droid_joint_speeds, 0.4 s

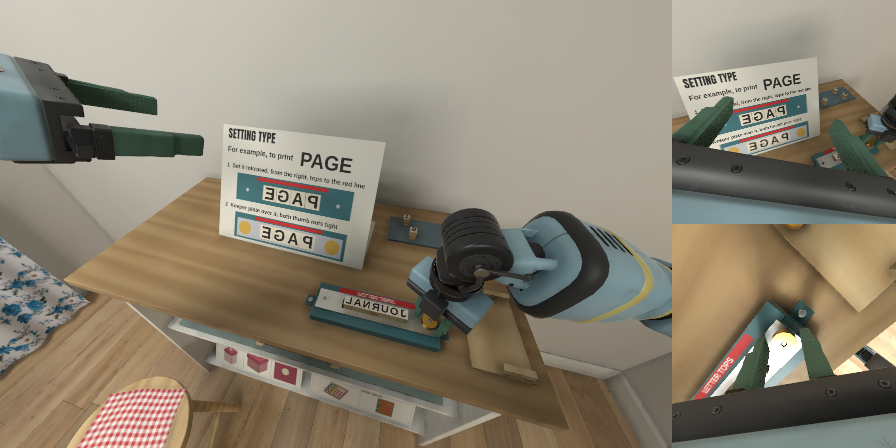R joints 103 43 -76 124 -100 100 129, 417 -172 858, 1 -2 -100, -77 -64 0, 36. L joints 93 51 -15 132 -104 82 17, 482 205 1190, 74 -56 -36, -65 -74 -17, 110. Torso joints 363. Base. Camera 214 2 1272, 75 2 -66, 2 -100 0

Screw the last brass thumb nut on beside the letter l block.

[0.01, 0.00, 0.01, 0.00, 0.02, 0.01, 0.00, 0.62, 0.00, 0.00, 0.00, 0.00, 0.00, 0.00, 0.00, 0.00, 0.000, 0.000, 0.000, 0.000]
